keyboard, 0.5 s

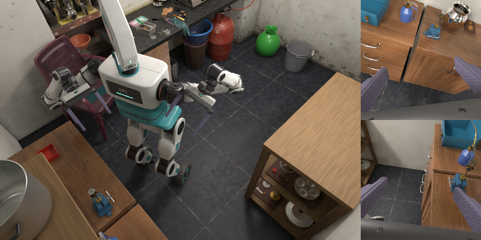R -442 895 721, 55 59 -58, -73 1 -68, 128. L -43 850 649, -59 66 -47, -79 -36 49, 128. Base. Camera 2040, -4 79 62, 100 5 0

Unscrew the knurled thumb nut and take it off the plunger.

B 18 0 0.0
